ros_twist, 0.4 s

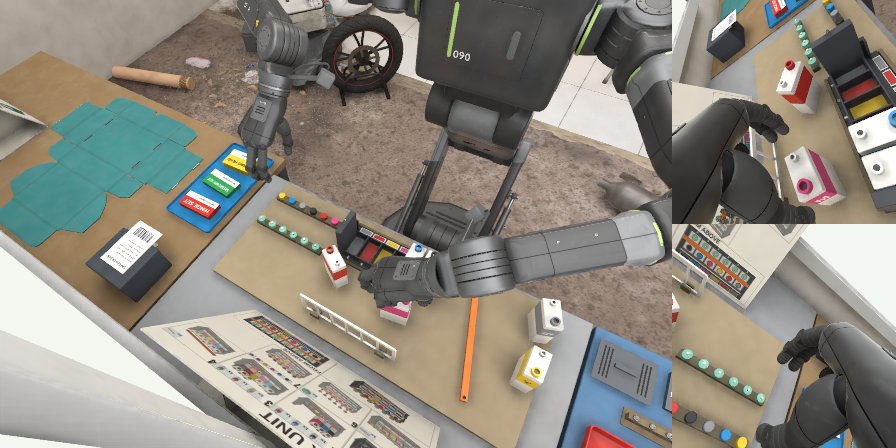R 421 -274 202, 0 0 -100, 100 0 0, 64, tips 15 7 124, 23 86 125, 6 87 126, -10 40 66, -22 39 59. L 517 53 125, 0 0 -100, -17 99 0, 77, tips 15 -1 124, 24 -93 126, 6 -93 125, -10 -40 66, -21 -40 59. Base. Camera 787 156 772, -44 -35 -83, -53 84 -8

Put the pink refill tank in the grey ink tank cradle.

right_twist: {linear: {x: 0.000, y: 0.002, z: 0.003}, angular: {x: 0.00, y: 0.00, z: 0.00}}
right_gripper: {position: 0.064}
right_thumb: {thumb_x: 0.000, thumb_y: 0.000, thumb_z: 0.000}
right_index: {index_x: 0.000, index_y: 0.000, index_z: 0.000}
right_middle: {middle_x: 0.000, middle_y: 0.000, middle_z: 0.000}
right_ring: {ring_x: 0.000, ring_y: 0.000, ring_z: 0.000}
right_little: {little_x: 0.000, little_y: 0.000, little_z: 0.000}
left_twist: {linear: {x: -0.001, y: 0.004, z: 0.000}, angular: {x: 0.00, y: 0.00, z: 0.00}}
left_gripper: {position: 0.078}
left_thumb: {thumb_x: 0.000, thumb_y: 0.000, thumb_z: 0.000}
left_index: {index_x: 0.000, index_y: 0.000, index_z: 0.000}
left_middle: {middle_x: 0.000, middle_y: 0.000, middle_z: 0.000}
left_ring: {ring_x: 0.000, ring_y: 0.000, ring_z: 0.000}
left_little: {little_x: 0.000, little_y: 0.000, little_z: 0.000}
cmd_vel: {linear: {x: 0.000, y: 0.000}, angular: {z: 0.000}}
